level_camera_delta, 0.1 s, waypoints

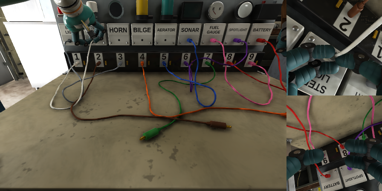R 345 60 311, 0 74 68, -93 -25 27, 25, tips 0 -21 129, 12 21 131, -12 21 131. L -190 58 541, 1 65 76, -83 43 -36, 0, tips 0 10 130, 12 -7 128, -12 -1 128. Base. Head 0 29. Camera 191, 0 48 88, 100 0 0

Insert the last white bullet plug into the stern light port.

R500501501500500500499t500499501i500501500m500500500 L499500500500500500512t500508499i500489502m500484502 B500499500 E499499
